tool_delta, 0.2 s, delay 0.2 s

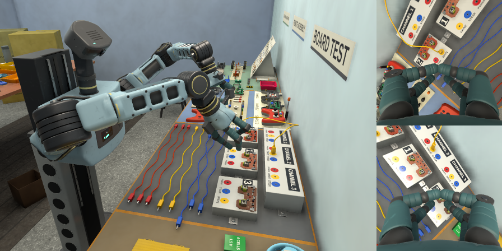R 132 365 665, 57 81 15, 61 -29 -74, 0, tips 19 -4 109, 19 8 109, -19 17 131, -19 -17 131. L 136 374 992, 40 90 -20, -88 31 -36, 0, tips 19 4 109, 19 -8 109, -19 -17 131, -19 17 131. Base. Camera 539, -1 43 90, 100 1 0

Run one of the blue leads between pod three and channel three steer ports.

R423496481514472475500t500501498i500497498m500500500r500500500 L479513509492482520501t500499499i500503499m500500500r500500500 B500500500
